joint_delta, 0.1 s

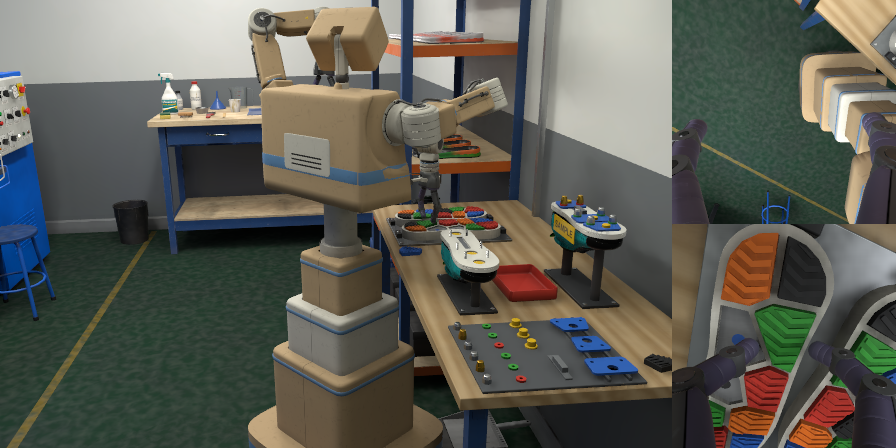R joints 102 4 -111 112 -68 2 127, 299 -87 65, 0 0 -100, 35 94 1, 41, tips 0 -29 146, 0 28 146. L joints -4 146 31 108 -83 58 -138, 286 373 385, 0 0 -100, 0 -100 0, 126, tips 0 75 146, 0 -74 147. Torso joints 487. Base. Camera -1219 -1316 649, 64 70 -30, 73 -68 -2

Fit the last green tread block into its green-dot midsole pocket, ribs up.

R501498502500499502502492t500506500i500494500 B500500500
